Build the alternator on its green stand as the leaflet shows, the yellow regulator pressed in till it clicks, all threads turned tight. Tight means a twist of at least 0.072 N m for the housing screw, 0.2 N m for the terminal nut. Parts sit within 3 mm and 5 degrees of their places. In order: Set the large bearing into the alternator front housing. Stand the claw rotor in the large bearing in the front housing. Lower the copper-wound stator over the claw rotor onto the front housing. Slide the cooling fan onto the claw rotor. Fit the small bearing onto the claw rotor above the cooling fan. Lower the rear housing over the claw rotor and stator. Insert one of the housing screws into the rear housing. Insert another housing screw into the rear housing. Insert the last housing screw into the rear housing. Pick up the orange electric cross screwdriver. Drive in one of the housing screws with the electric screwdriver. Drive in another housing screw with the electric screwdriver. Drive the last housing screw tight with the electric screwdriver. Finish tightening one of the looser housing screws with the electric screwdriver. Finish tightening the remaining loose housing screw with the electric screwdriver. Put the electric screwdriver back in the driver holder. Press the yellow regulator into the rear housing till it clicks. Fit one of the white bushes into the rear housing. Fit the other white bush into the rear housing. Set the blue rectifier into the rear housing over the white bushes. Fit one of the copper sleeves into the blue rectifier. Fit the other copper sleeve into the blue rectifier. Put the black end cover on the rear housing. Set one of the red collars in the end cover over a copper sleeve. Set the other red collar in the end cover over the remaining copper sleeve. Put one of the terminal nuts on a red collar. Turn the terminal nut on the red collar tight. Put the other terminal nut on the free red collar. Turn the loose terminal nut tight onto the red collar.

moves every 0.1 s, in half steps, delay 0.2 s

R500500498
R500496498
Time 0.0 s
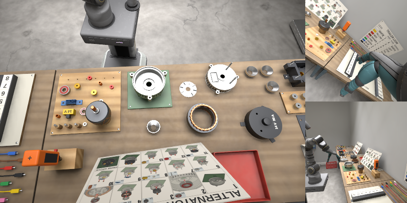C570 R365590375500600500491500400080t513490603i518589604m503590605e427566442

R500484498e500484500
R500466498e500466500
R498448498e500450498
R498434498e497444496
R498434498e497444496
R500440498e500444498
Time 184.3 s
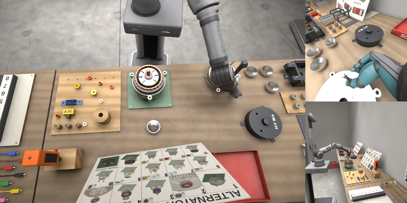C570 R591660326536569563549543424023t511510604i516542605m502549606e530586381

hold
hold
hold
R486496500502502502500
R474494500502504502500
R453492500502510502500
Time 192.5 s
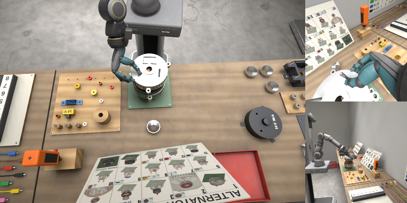C570 R483626317565568465427542446023t514510605i518543605m504548605e488544414

R498498500500496498500
R500500500502496498500
hold
R500500498502498498500
R500498498502498498500
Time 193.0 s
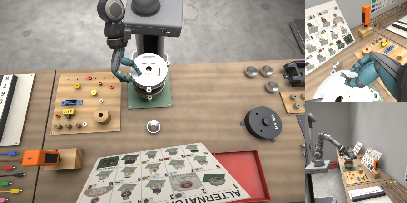C570 R483626317566567467429542444023t514510605i518543605m504548605e488544413

Rt503516498i499493497
hold
hold
R498498500498498498500
R498502502494494501500
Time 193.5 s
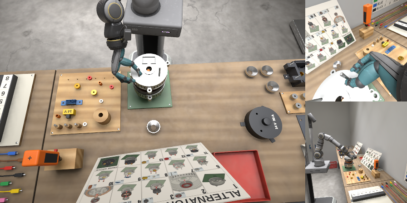C570 R483626316567567468430543443023t513510605i518543605m504548605e487544413

R498504502492492501500
R498508502
R498510500
R498512500
R498512500
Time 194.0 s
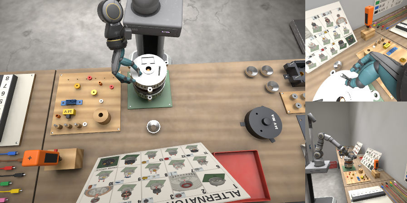C570 R483627317567566468432540439023t512510605i517542605m504548605e487544413

R498512500
R498514500
R498514500
R498512500t506517498i500494498
R498512500
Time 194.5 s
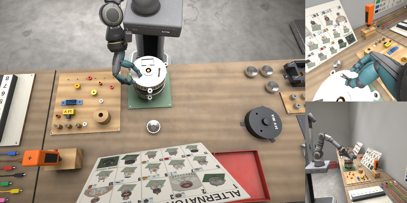C570 R483630316567566467432539439023t512510605i517542605m504548605e486545411

R498512500
R498512500
R498512500
R498512502
R500512502
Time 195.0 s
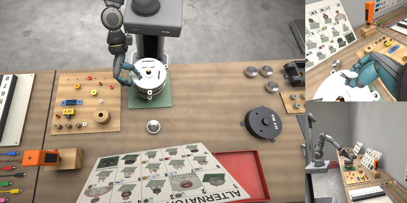C570 R483633316567566467432539439023t514510605i519543606m504548605e485545409

R500512500
R498510500
hold
hold
hold
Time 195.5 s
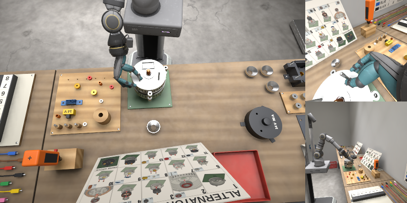C570 R483636316567566468432539439023t514510605i519543606m504548605e485546408

hold
R500502500500500500500t502508500i499497499m500495498
Rt499500500i500499500m500500501
Rt500499500i500501500m500501500
Rt500499500i500502500m500502500
Rt501498500i500502500m500503500
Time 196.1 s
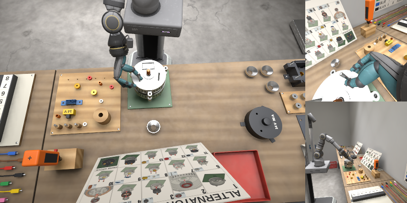C570 R483636316567566467431539439025t513508605i518543606m504548606e485546408

Rt501498500i500504500m500504500
Rt500495499i501518500m500513500
Rt500492499i502531496m500519499
Rt499488499i499533496m500522500
Rt499492500i499522498
Rt499497500i498508501
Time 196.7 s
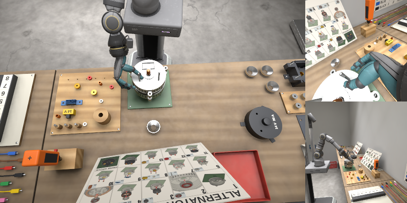C570 R483636317567566467432539439042t514503604i519556606m504560605e484546408

Rt500502501
R498490500t500505500
R498472500t500505501
R500444498t500505500
R500420498
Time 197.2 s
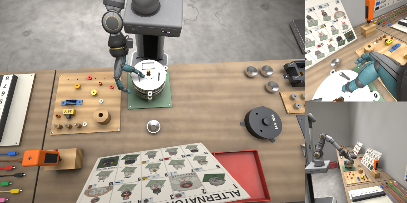C570 R483636317567566467432539439066t513497604i518576605m504575605e485546408

R500406498
R498408500t500501500
R498428500
R498458500
hold
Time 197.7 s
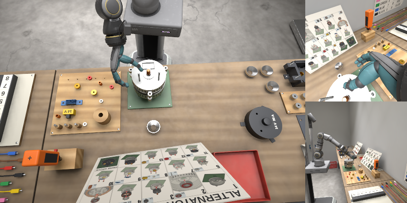C570 R483621317567566467432539439060t513503605i517576605m504575605e488543416

R500496498
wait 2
Ri500501500
Rt500497500i501504501m500503500
Rt500492500i502509500m500507500
Rt500489499i502509500m501512500
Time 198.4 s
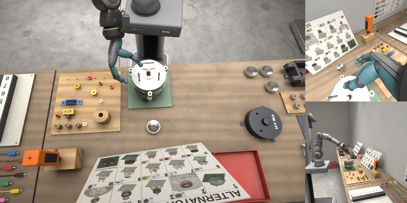C570 R483616317567566467432539439060t513503605i517576605m504575605e488543418

Rt500490499i502509499m501512500
hold
Rt500496499
hold
hold
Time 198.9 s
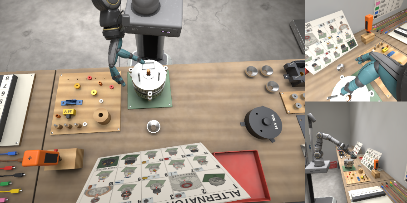C570 R483616317567566467432539439080t513490603i520588605m505589606e488543418

B501498500
B504491500
B509480500
B514469500
B519459499
B523451499
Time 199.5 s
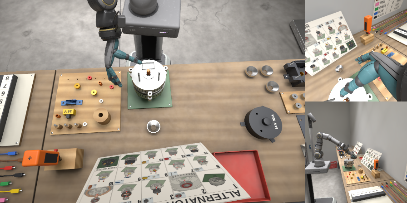C570 R479616315567566467431539439080t513489603i520587605m505589606e485543417

B526444499
B529438500
B530435500
B531434499
B530435499
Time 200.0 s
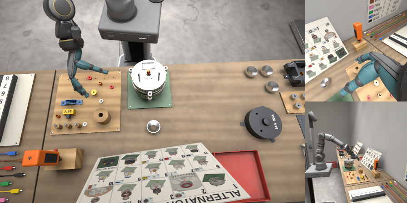C570 R451616305567566467431539439080t513489603i520587605m505589606e459543408

B529437499
B527441500
B524447499
B520455500
B516465500
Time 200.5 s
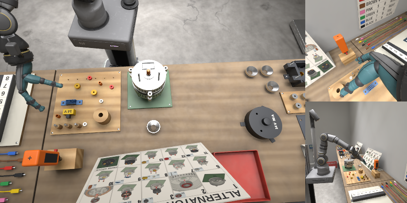C570 R418616293567566467431540439080t513489603i520587605m505589606e426543396

R502498502 B512476500
B507486499
hold
hold
hold
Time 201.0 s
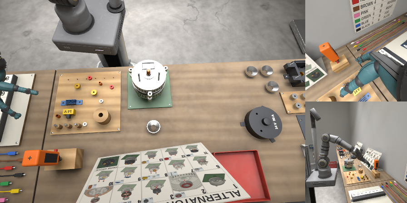C570 R403616288567566467431540439080t513489603i520587605m505589606e409543390

hold
hold
R504504497501490504500t500503501i500497501m501497500
R507508495504478510500t500508502i500492501m501492500
R514514489505460517500t500512501i500489500m500489500
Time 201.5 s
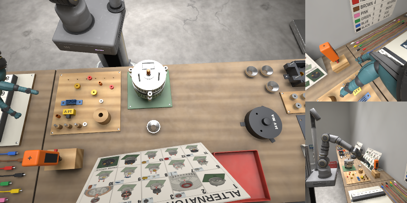C570 R403616289567566467431539439080t513489603i520587605m505589606e409543390

R518520487506448523500t500512501m500489500
R524524486505438528500t500511500m500489500
R528526485503434530500t500510500i500494499m500488500
R530526487499430531500t500510500i500489500m500488500
R532528486495430531500t500510500i500488500m500488500
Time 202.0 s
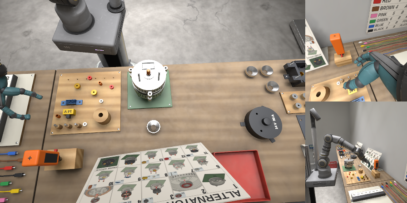C570 R407620287563577491449533421058t513504605i520575605m505575606e408544384

R532528486493428532500t500510500i500488500m500488500
R532530486489428532500t500509500i500489500m500494500
R531532489487428531500t500509500i500495500m500494500
R531534491485430529500t500504500i500495500
R531536491482430525500t500500499i500499500m500499500
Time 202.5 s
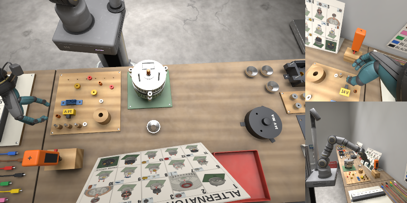C570 R413626285541590516489522403029t513518605i520559606m505559606e407548375

R533536490480430524500t500505499i500495500m500497499
R533540492477428522500t500502500i500499500m500499500
R532544495475428520500t500506499i500497499m500497499
R530550495473430519500t499500500i500501500m500500501
R528554495472434515500m500501500
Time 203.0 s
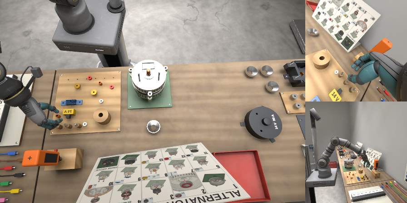C570 R419634284515597517536511407019t513523604i520555606m505556605e405551369

R524560496475444510500t500498500m500501500
R518562497479454508500
R512560498487470504500
R506552499492482503500
R502534500
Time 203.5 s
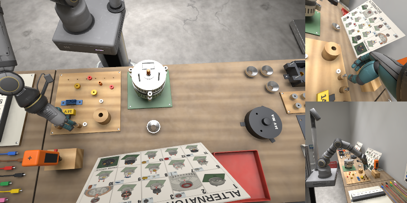C570 R424645282501600504569502428020t513523604i520555605m505556605e400556363

hold
hold
hold
R496508503
R493518505498502498500
R493524505
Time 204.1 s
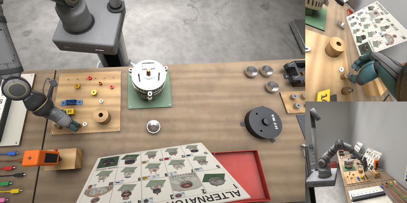C570 R424652282500600500575500434020t513523604i520555606m505556605e398559360

R496522503
R498514500
hold
hold
Rt500502500i500497500m500497500
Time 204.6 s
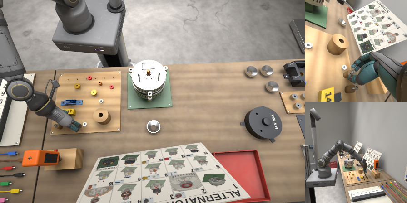C570 R424656283500600499574499433020t513523604i520555606m505556605e396561359

Rt500504500i500494500m500495500
hold
Rt500504500i500494500m500495500
Rt500503500i500494500m500495500
Rt500503501i500494500m500495500
Rt500503500i500494499m500495500
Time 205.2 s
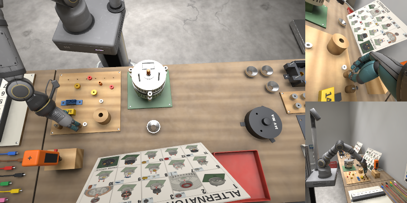C570 R424656283500600499574499433011t513526604i520550606m505551605e396561359

Rt500504500m500495500
Rt500505500m500499500
Rt500502499m500499499
hold
Rm500498499
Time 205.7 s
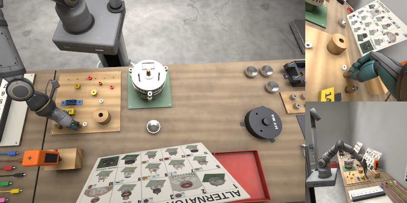C570 R424656283500600499574499433003t513529605i520544605m506546606e396561359

hold
hold
hold
hold
R498482500
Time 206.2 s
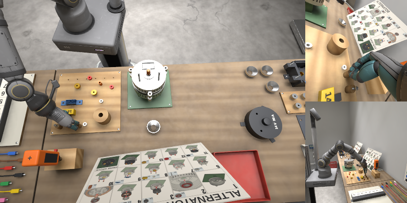C570 R424656283500600499574499433002t513529604i521543605m506546605e396561359

R500464500
R504438501500498500500
R513424504500496500500
R539420514500490500500
R569424525500486500500
R601432535502480500500
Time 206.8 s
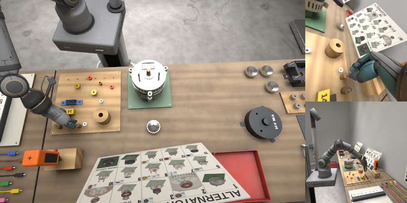C570 R424648283501600499575499434002t513529604i520543605m506546605e398557363

R620438540502476500500
R631444545500472500500
R636450546500472500500
R636454548500472500500
R638458548500472498500
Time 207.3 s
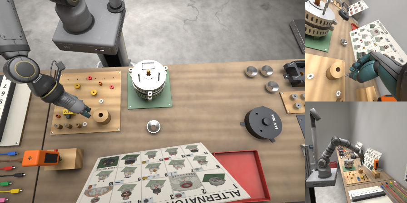C570 R444634290500600500583500445002t513529604i520543605m506545605e406551369

R638460548500472498500
R636464546500472498500
R631468545502472500500
R623476542500474500500
R608486536500478500500
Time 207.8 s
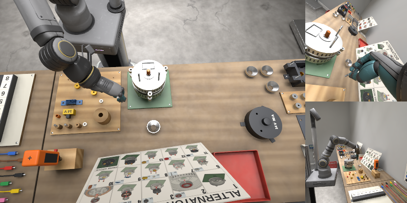C570 R474625300501600499593499463002t513529604i520543605m506545605e414549371

R588498530500482498500
R558510521500488498500
R533520513500492498500
R513518506
hold
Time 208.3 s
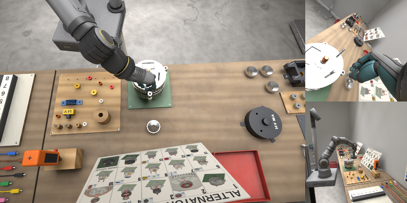C570 R496623307500600500598500478002t513529604i520543605m506545605e422552368

hold
hold
hold
R498500498502500498500
hold
R498502498501500496500
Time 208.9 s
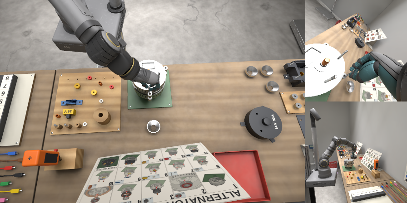C570 R498625308501600500598499480002t513529604i520543605m506545605e422553367

R498502498501500494500
R498504498501500494500
R498504500501500494500
R498504500501500496500
R496502501501500496500
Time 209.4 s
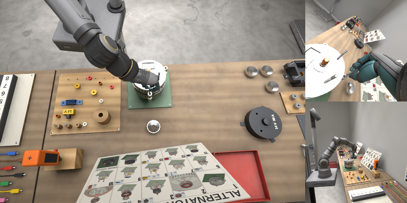C570 R498626308504600501598496479002t513529604i520543605m506545605e421554366

R498500498501500496500
R498500498
hold
hold
hold
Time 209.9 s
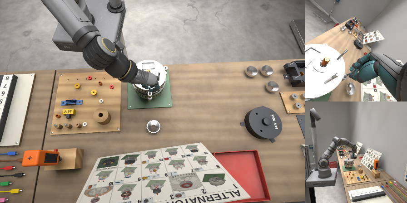C570 R498627308507600501598493480002t513529604i520543605m506545605e420554365

R498502500
R498504498
R498508498
R498510498
R496516501
R496522501
R496526501
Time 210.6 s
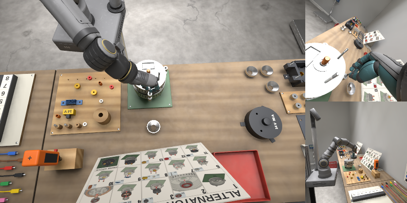C570 R498628307507600501598493479002t513529604i520543605m506545605e420554364

R498526498
R498518498
R498510500
hold
hold
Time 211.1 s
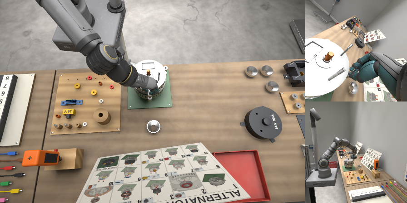C570 R497633307507600501598493479002t513529604i520543605m506545605e420556362

hold
hold
Rt500501500i499500500m500499500
Rt500499500i500501500m500501500
Rt500498500i500502500m500502500
Rt500498500i501503500m500503500
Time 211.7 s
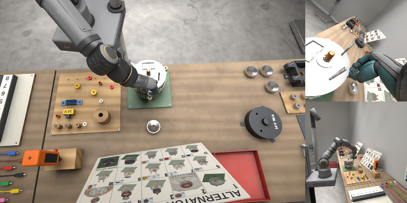C570 R497633308507600501598493479002t513529604i520543605m506546606e420556362

Rt500497500i500503500m500503500
Rt500494500i501508500m500507500
Rt500496500i500509500m500507500
Rt500499500
hold
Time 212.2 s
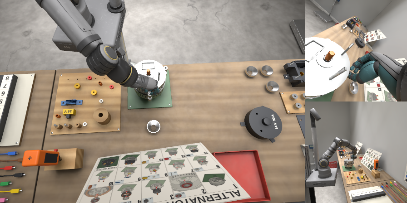C570 R497633308507600501598493479010t513525604i520547605m506550606e420556362

Rt500501500
hold
hold
R493480497t500499500i499501500
R487466496500502500500
R461462488500506500500
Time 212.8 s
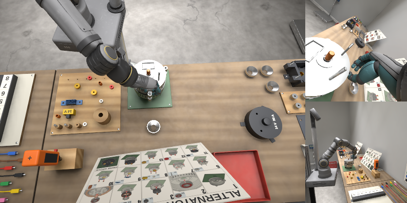C570 R497633308507600501598493479018t513524604i520554605m506555606e420556362

R434474481500512502500i500501500
R400490470500518502500
R378504464500522502500
R363514458500524502500
R359520457501524504500e467490518
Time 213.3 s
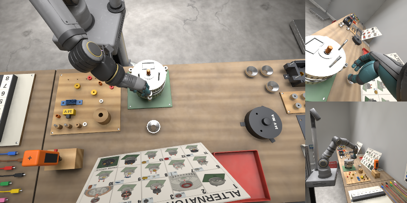C570 R489628305506600501596494474019t513523604i520556605m506555606e416553366

R356524455501524504500
R357526457501526504500
R356530455501526504500
R357532457501526504500
R359534457501524504500
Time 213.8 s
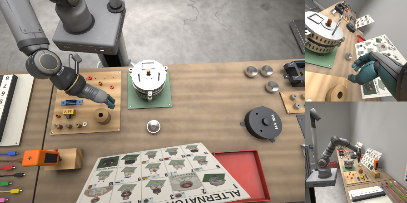C570 R460632296505600500590496457019t513523604i520556605m506555606e408551370

R361538457501524504500
R367542460501524504500
R376546462501522504500
R395548469501520504500
R416550474501516504500
